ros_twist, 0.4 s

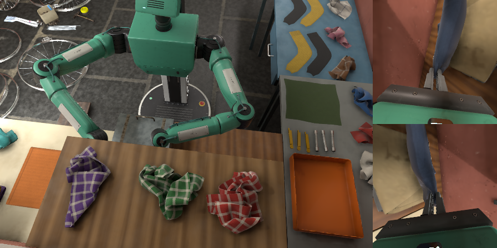R 798 -131 178, 72 27 -64, 65 7 76, 7. L 768 81 178, 75 4 -66, -65 -9 -75, 7. Base. Camera 1037 246 1277, -46 -7 -88, -13 99 -1

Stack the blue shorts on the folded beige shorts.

right_twist: {linear: {x: -0.051, y: -0.008, z: -0.093}, angular: {x: -0.06, y: 0.49, z: -0.01}}
right_gripper: {position: 0.006}
left_twist: {linear: {x: -0.055, y: -0.008, z: -0.090}, angular: {x: -0.08, y: 0.49, z: 0.00}}
left_gripper: {position: 0.007}
cmd_vel: {linear: {x: 0.000, y: 0.000}, angular: {z: 0.000}}
